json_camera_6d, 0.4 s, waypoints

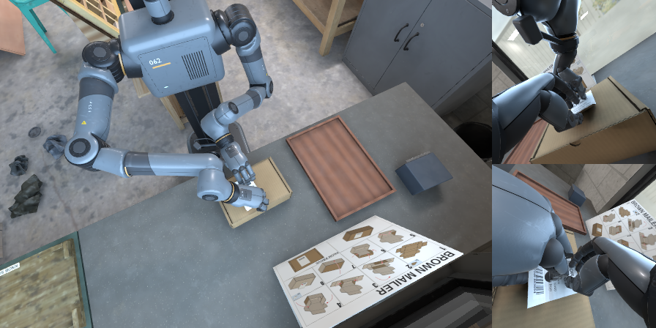R 24 124 806, 8 38 92, 99 6 -11, 20, tips 18 31 122, 25 66 123, 6 67 123, -15 69 121. L -16 58 820, 31 72 62, -45 -47 76, 19, tips 17 -29 123, 25 -65 124, 6 -65 125, -14 -65 121. Base. Camera 1690, -7 -38 -92
{"right": {"position": [0.024, 0.124, 0.806], "rotation": [0.095, -0.922, 0.374, 0.992, 0.058, -0.109], "gripper": 0.020, "thumb": [0.018, 0.031, 0.122], "index": [0.025, 0.066, 0.123], "middle": [0.006, 0.067, 0.123], "ring": [-0.015, 0.069, 0.121]}, "left": {"position": [-0.016, 0.058, 0.820], "rotation": [-0.837, 0.516, -0.181, -0.453, -0.466, 0.760], "gripper": 0.019, "thumb": [0.017, -0.029, 0.123], "index": [0.025, -0.065, 0.124], "middle": [0.006, -0.065, 0.125], "ring": [-0.014, -0.065, 0.121]}, "base": [0.000, 0.000, 0.000]}

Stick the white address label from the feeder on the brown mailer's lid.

{"right": {"position": [0.022, 0.127, 0.810], "rotation": [0.096, -0.923, 0.372, 0.993, 0.064, -0.100], "gripper": 0.035, "thumb": [0.017, 0.022, 0.124], "index": [0.026, 0.073, 0.125], "middle": [0.006, 0.072, 0.126], "ring": [-0.015, 0.069, 0.121]}, "left": {"position": [-0.025, 0.043, 0.823], "rotation": [-0.835, 0.521, -0.176, -0.477, -0.527, 0.703], "gripper": 0.020, "thumb": [0.017, -0.029, 0.123], "index": [0.025, -0.065, 0.124], "middle": [0.006, -0.065, 0.125], "ring": [-0.014, -0.065, 0.121]}, "base": [0.000, 0.000, 0.000]}
